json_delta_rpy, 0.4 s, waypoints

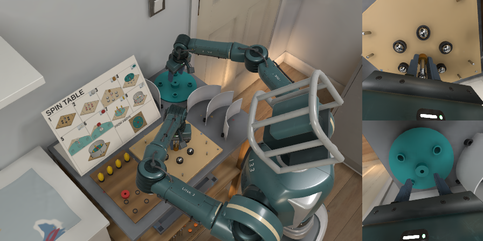R 648 -337 77, 17 -3 -98, 17 99 0, 56. L 452 -44 34, 0 0 -100, 81 59 0, 22. Base. Camera 12 646 1282, 31 -52 -80, -84 -54 2

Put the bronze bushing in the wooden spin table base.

{"right": {"position": {"x": 0.2, "y": -0.2, "z": 0.1}}, "left": {"position": {"x": 0.0, "y": 0.0, "z": 1.0}, "grip": 0.31}, "base": {"forward": -0.2, "left": 0.2, "turn_left": 0.0}}
